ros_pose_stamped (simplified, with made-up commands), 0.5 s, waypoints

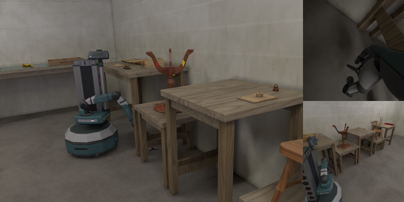R -36 601 68, 0 -3 -100, -13 99 -3, 27, tips 16 18 106, 16 76 108, 6 44 74. Base. Camera 2305 1121 1154, -95 -18 -26, -17 98 -6
pose: {position: {x: -0.0362, y: 0.6007, z: 0.0683}, orientation: {x: -0.067, y: 0.998, z: -0.014, w: 0.001}}
gripper: {position: 0.0265}
thumb: {thumb_x: 0.0157, thumb_y: 0.0182, thumb_z: 0.1064}
index: {index_x: 0.0162, index_y: 0.0758, index_z: 0.1076}
middle: {middle_x: 0.0063, middle_y: 0.0437, middle_z: 0.0741}
base: {forward: 0.0000, left: 0.0000, turn_left: 0.000}

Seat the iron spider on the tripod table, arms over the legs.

pose: {position: {x: -0.0332, y: 0.6539, z: 0.0319}, orientation: {x: -0.060, y: 0.998, z: -0.001, w: 0.000}}
gripper: {position: 0.0258}
thumb: {thumb_x: 0.0157, thumb_y: 0.0182, thumb_z: 0.1063}
index: {index_x: 0.0161, index_y: 0.0760, index_z: 0.1069}
middle: {middle_x: 0.0064, middle_y: 0.0437, middle_z: 0.0742}
base: {forward: -0.0001, left: 0.0000, turn_left: 0.000}
